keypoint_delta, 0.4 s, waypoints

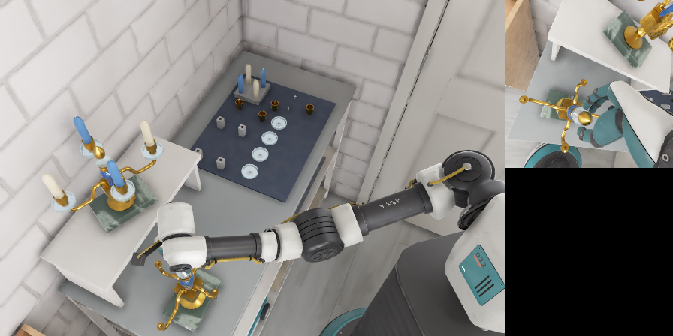R -185 1020 430, 30 91 -28, -66 41 63, 33, tips 15 23 124, 23 71 126, 6 71 126, -10 41 64, -21 39 56. Base. Camera 1272, -1 82 58, 100 1 0

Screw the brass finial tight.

R487500459538500616513499539t500500500i500500500m500500500r500500502l501500503 B500500500
